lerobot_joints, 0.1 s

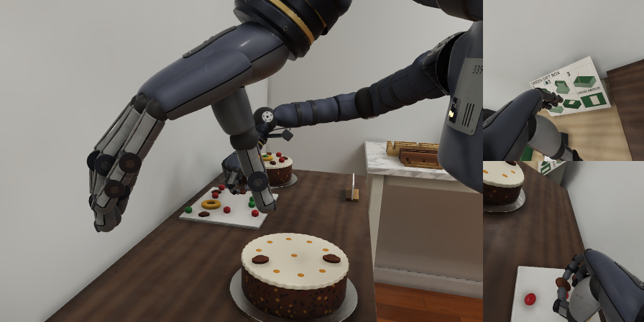R joints 44 61 -55 88 93 -52 -41, 543 -319 75, 1 -1 -100, 60 80 0, 6, tips 18 32 106, 18 61 108, 7 44 67, -10 41 60, -21 40 54. L joints 66 86 -47 123 70 -85 53, 457 405 330, 0 0 -100, -95 -31 0, 96, tips 15 12 123, 21 -106 124, 4 -106 125, -13 -107 122, -28 -104 102. Torso joints 793. Base. Camera 371 680 440, 16 -95 -26, -98 -17 1
{"right_j1.pos": 44.4, "right_j2.pos": 61.1, "right_j3.pos": -55.2, "right_j4.pos": 88.1, "right_j5.pos": 92.8, "right_j6.pos": -52.3, "right_j7.pos": -40.9, "right_grip.pos": 6, "right_thumb_x.pos": 17.8, "right_thumb_y.pos": 31.5, "right_thumb_z.pos": 106.5, "right_index_x.pos": 18.2, "right_index_y.pos": 60.8, "right_index_z.pos": 108.0, "right_middle_x.pos": 6.8, "right_middle_y.pos": 44.1, "right_middle_z.pos": 66.6, "right_ring_x.pos": -9.6, "right_ring_y.pos": 41.1, "right_ring_z.pos": 59.8, "right_little_x.pos": -21.4, "right_little_y.pos": 40.4, "right_little_z.pos": 54.0, "left_j1.pos": 66.1, "left_j2.pos": 86.4, "left_j3.pos": -46.7, "left_j4.pos": 123.5, "left_j5.pos": 69.7, "left_j6.pos": -84.8, "left_j7.pos": 52.8, "left_grip.pos": 100, "left_thumb_x.pos": 15.1, "left_thumb_y.pos": 12.0, "left_thumb_z.pos": 123.1, "left_index_x.pos": 21.1, "left_index_y.pos": -105.7, "left_index_z.pos": 124.2, "left_middle_x.pos": 4.0, "left_middle_y.pos": -106.2, "left_middle_z.pos": 125.3, "left_ring_x.pos": -12.5, "left_ring_y.pos": -106.9, "left_ring_z.pos": 121.5, "left_little_x.pos": -28.1, "left_little_y.pos": -104.4, "left_little_z.pos": 102.2, "t1.pos": 792.6, "forward.pos": 0.0, "left.pos": 0.0, "turn_left.pos": 0.0}

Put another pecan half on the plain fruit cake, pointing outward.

{"right_j1.pos": 45.0, "right_j2.pos": 61.4, "right_j3.pos": -56.9, "right_j4.pos": 98.8, "right_j5.pos": 84.0, "right_j6.pos": -51.3, "right_j7.pos": -25.4, "right_grip.pos": 2, "right_thumb_x.pos": 17.7, "right_thumb_y.pos": 32.5, "right_thumb_z.pos": 105.1, "right_index_x.pos": 19.0, "right_index_y.pos": 56.7, "right_index_z.pos": 105.9, "right_middle_x.pos": 6.8, "right_middle_y.pos": 44.1, "right_middle_z.pos": 66.5, "right_ring_x.pos": -9.7, "right_ring_y.pos": 40.8, "right_ring_z.pos": 60.0, "right_little_x.pos": -21.1, "right_little_y.pos": 40.4, "right_little_z.pos": 53.9, "left_j1.pos": 66.1, "left_j2.pos": 86.4, "left_j3.pos": -46.7, "left_j4.pos": 123.4, "left_j5.pos": 69.7, "left_j6.pos": -84.8, "left_j7.pos": 52.8, "left_grip.pos": 100, "left_thumb_x.pos": 15.1, "left_thumb_y.pos": 12.0, "left_thumb_z.pos": 123.1, "left_index_x.pos": 21.1, "left_index_y.pos": -105.7, "left_index_z.pos": 124.2, "left_middle_x.pos": 4.0, "left_middle_y.pos": -106.2, "left_middle_z.pos": 125.3, "left_ring_x.pos": -12.5, "left_ring_y.pos": -106.9, "left_ring_z.pos": 121.5, "left_little_x.pos": -28.1, "left_little_y.pos": -104.4, "left_little_z.pos": 102.2, "t1.pos": 792.6, "forward.pos": 0.0, "left.pos": 0.0, "turn_left.pos": 0.0}
